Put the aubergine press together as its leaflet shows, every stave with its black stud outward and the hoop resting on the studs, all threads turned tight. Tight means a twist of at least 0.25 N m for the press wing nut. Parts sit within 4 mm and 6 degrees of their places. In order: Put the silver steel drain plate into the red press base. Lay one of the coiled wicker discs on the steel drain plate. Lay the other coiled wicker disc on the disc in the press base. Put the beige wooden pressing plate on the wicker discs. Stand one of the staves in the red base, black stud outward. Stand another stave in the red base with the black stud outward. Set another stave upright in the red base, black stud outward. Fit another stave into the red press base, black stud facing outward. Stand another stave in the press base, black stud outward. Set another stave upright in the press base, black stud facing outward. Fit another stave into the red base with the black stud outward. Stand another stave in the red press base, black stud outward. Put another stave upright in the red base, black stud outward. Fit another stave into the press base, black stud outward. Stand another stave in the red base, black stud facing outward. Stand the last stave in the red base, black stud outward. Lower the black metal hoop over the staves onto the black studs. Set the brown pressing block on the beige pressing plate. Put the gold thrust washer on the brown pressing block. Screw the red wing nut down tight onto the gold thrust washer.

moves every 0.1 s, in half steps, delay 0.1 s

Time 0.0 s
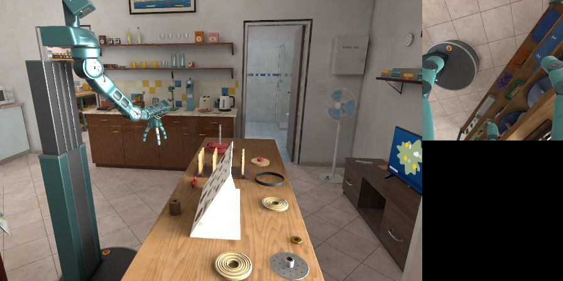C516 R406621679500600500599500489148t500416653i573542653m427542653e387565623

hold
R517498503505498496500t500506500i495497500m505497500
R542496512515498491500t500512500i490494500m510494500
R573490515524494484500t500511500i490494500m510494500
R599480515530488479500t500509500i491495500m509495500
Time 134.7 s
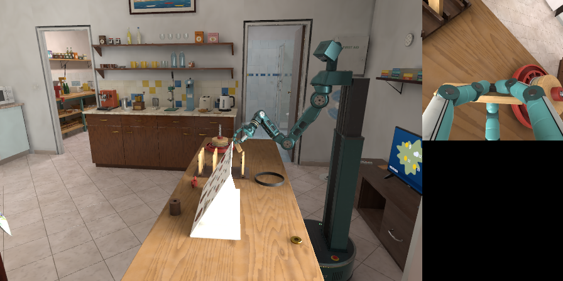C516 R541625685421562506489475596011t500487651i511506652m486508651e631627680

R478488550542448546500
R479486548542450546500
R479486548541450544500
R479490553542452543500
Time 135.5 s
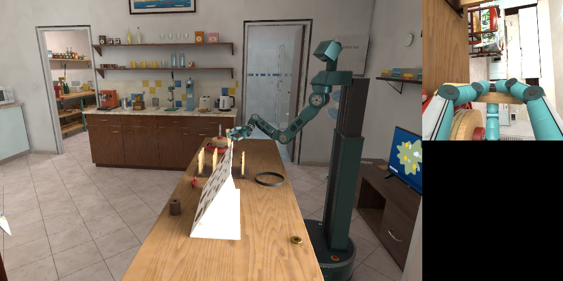C516 R532620706407514467470419550011t500487651i511506652m486508651e630622695

R476514561511490509500
R481514545
R490510524
R497504508
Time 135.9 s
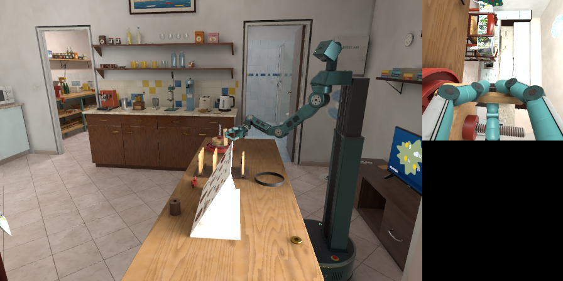C516 R527623717408511462472414543011t500487651i511506652m486508651e624613704

R500500500500502500500
hold
R500500500
R494502506500498504500
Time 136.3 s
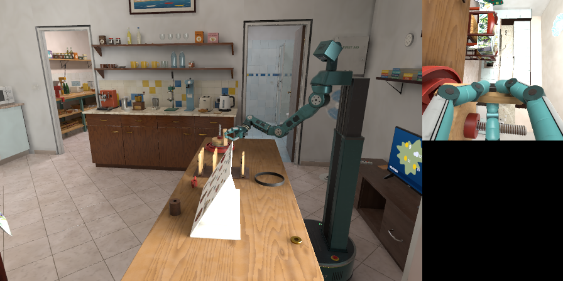C516 R527623718408511462472414543011t500487651i511506652m486508651e624613704

R491508511498496506500
R492512509500496504500
R498514503
R500520500
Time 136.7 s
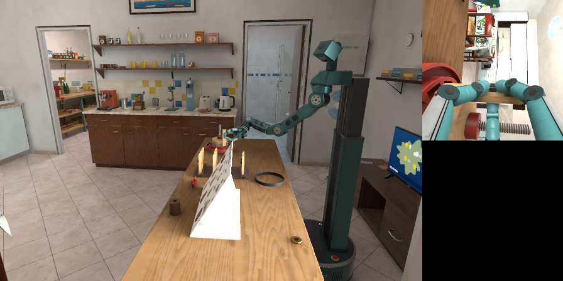C516 R525625719409507460474413543011t500487651i511506652m486508651e623610706

R501526498
R500528500
R500526500
R499514502
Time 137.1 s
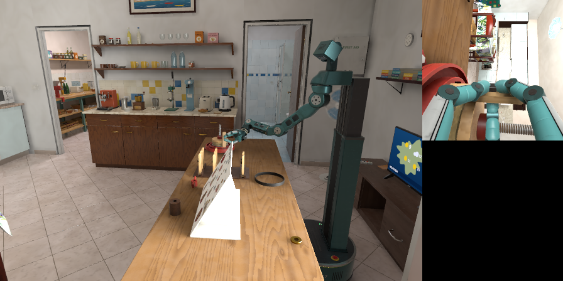C516 R526630719409508460474413543011t500487651i511506652m486508651e623611706

hold
hold
hold
Rt500516491i479488485m521487486
R500498500t500499500i499500500m501500500
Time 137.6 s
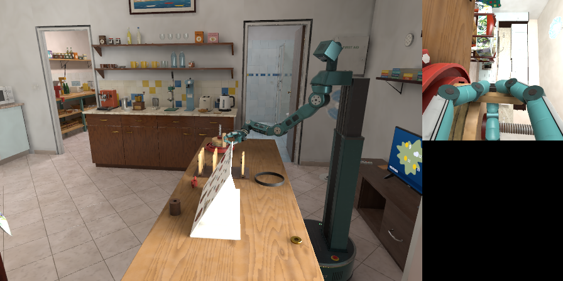C516 R525631719409508460474413543012t500487651i511506652m486508651e623610706

Ri501500500m499500500
Rt500499500i501501500m499500500
Rt500499499i501501499m499500499
Rt500498499i501501499m499501499
Rt500491500i509505500m493504500
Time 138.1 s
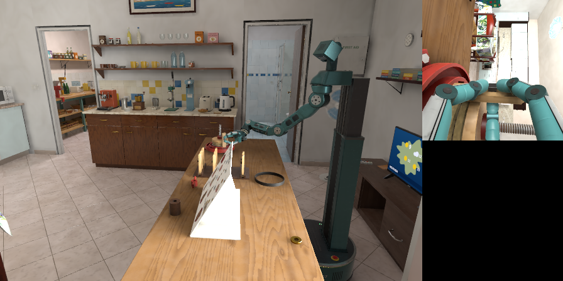C516 R525631719409508460474413543018t500484651i514508652m483510652e623610706

Rt500486501i513508500m489506500
Rt500486501i510506501m492505501
Rt500495501m497502501
Ri501500500
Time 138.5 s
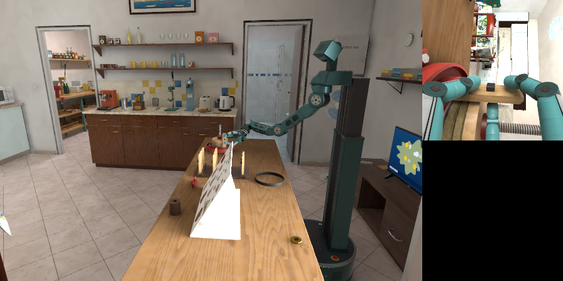C516 R525631719409508460474413543043t500469652i525514652m474515652e623610706

hold
Rt500501500
hold
hold
hold
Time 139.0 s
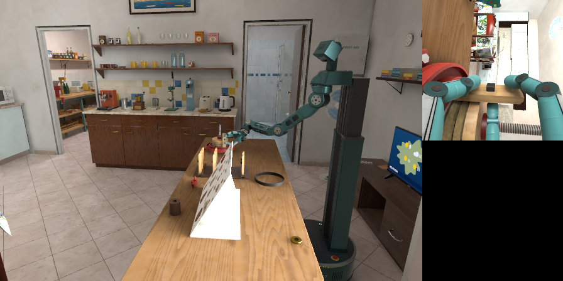C516 R525631719409508460474413543041t500471653i524514652m475514653e623611706

hold
R524496510t500499500i502501501m499501500
R548490521
R561484520503494502500i502501500
R560480507508484505500t500499500
